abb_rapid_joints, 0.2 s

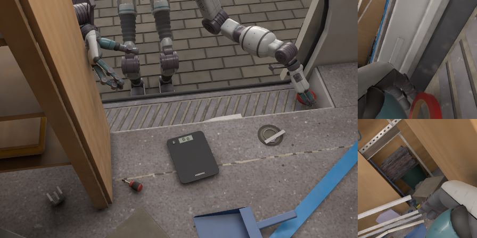R joints 72 28 -11 136 39 -84 98, 701 -88 1045, 37 86 -36, 91 -42 -7, 119, tips 21 -14 152, 30 130 154, 6 130 155. L joints 26 17 43 100 19 -51 -46, 508 763 494, 2 58 -82, -100 -4 -6, 84, tips 20 -6 153, 30 -116 155, 6 -105 154. Torso joints 260. Camera 1550 -24 1965, -55 7 -83, 13 99 0
T_ROB_R: MoveAbsJ [72.1,27.8,-10.8,136.3,39.1,-84.4,97.5], vmax, fine, tool0;
T_ROB_R: g_MoveTo 119.0;
T_ROB_R: Set_thumb [21.3,-13.5,151.9];
T_ROB_R: Set_index [30.0,129.5,153.6];
T_ROB_R: Set_middle [5.7,130.2,154.5];
T_ROB_L: MoveAbsJ [26.1,16.9,42.7,100.0,19.4,-50.6,-45.9], vmax, fine, tool0;
T_ROB_L: g_MoveTo 84.3;
T_ROB_L: Set_thumb [19.8,-6.0,153.4];
T_ROB_L: Set_index [30.1,-115.8,154.6];
T_ROB_L: Set_middle [6.0,-105.5,154.5];
Set_torso [259.9];

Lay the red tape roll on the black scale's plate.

T_ROB_R: MoveAbsJ [72.0,27.8,-10.9,136.3,39.0,-84.3,97.5], vmax, fine, tool0;
T_ROB_L: MoveAbsJ [26.4,16.8,43.4,104.9,18.7,-55.7,-44.8], vmax, fine, tool0;
T_ROB_L: g_MoveTo 69.4;
T_ROB_L: Set_thumb [21.9,-20.5,154.0];
T_ROB_L: Set_index [30.0,-103.4,155.6];
T_ROB_L: Set_middle [6.0,-105.6,154.4];
